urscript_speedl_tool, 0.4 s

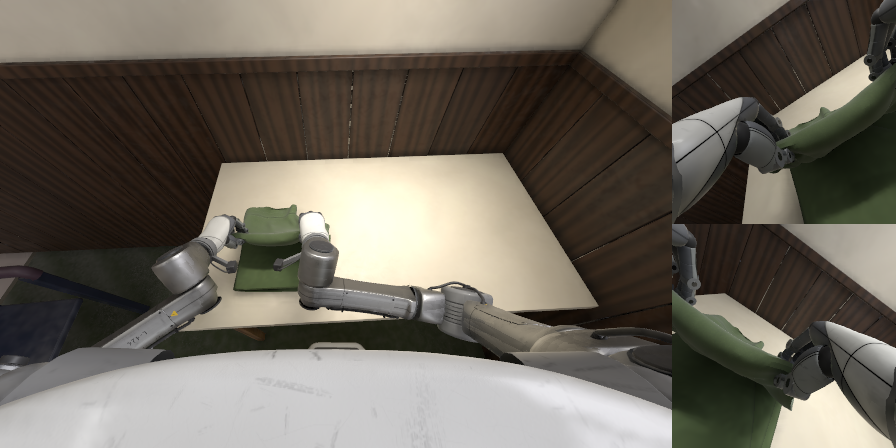R -83 617 359, -11 95 29, -9 -30 95, 5, tips 17 41 133, 27 62 135, 6 63 135, -11 60 133. L -278 618 350, 9 95 29, 0 30 -95, 4, tips 17 -41 134, 26 -60 136, 7 -61 136, -12 -53 131. Base. Camera 763, 0 84 54, 100 0 0

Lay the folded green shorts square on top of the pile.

speedl(in_tool([-0.002, -0.073, 0.044, -0.09, 0.01, -0.01]), a=5) # right
rq_move(255) # right
set_thumb([0.000, 0.000, 0.000]) # right
set_index([0.000, 0.000, 0.000]) # right
set_middle([0.000, 0.000, 0.000]) # right
set_ring([0.000, 0.000, 0.000]) # right
speedl(in_tool([0.000, 0.073, 0.041, 0.06, 0.00, 0.00]), a=5) # left
rq_move(255) # left
set_thumb([0.000, 0.000, 0.000]) # left
set_index([0.000, 0.000, 0.000]) # left
set_middle([0.000, 0.000, 0.000]) # left
set_ring([0.000, 0.000, 0.000]) # left
set_base([0.000, 0.000, 0.000])
